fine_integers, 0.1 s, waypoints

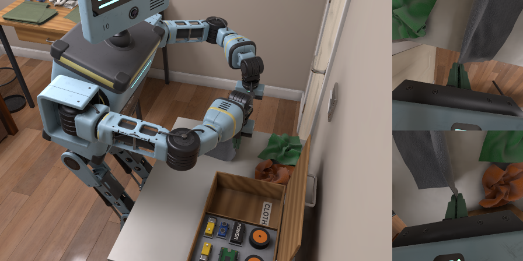R 496 30 108, 0 0 -100, 100 0 0, 2. L 499 247 112, 1 0 -100, -100 0 -1, 3. Base. Camera 643 -932 1096, -22 69 -69, 96 29 -2
49635,2956,10756,-22158,-22252,-37,197,49851,24750,11207,-22235,22127,-80,283,0,0,0

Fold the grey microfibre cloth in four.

47397,3475,10079,-22225,-22113,-57,0,48265,25099,10492,-21714,22051,-666,507,-49,-36,-2
